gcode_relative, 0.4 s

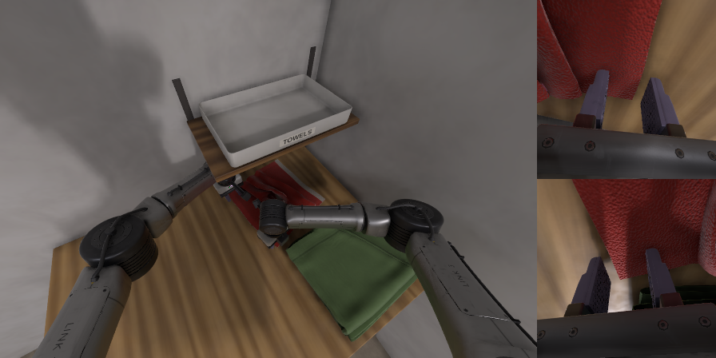R 462 -79 26, 4 -6 -100, 53 -84 7, 40. L 666 48 26, 3 -6 -100, -43 90 -6, 37. Base. Camera 233 -14 664, 59 -11 -80, -19 -98 0

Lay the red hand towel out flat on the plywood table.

T1 G91 G1 X0.0 Y0.0 Z0.0 A0.2 B0.1 C0.0 S37.4
T2 G91 G1 X0.0 Y-0.6 Z-0.4
